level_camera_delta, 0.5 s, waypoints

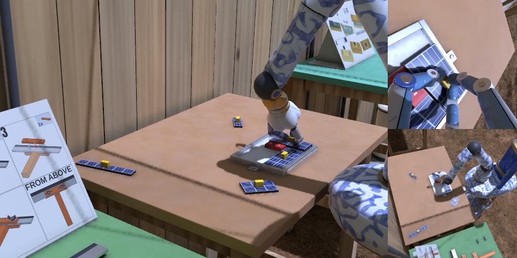R 294 548 1409, 40 73 55, 92 -33 -22, 10, tips 0 -20 146, 1 0 143, -15 9 146. Camera 592, 1 36 93, 100 -2 0

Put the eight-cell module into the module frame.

R502507498500500500491t500511495i501500501m511487492
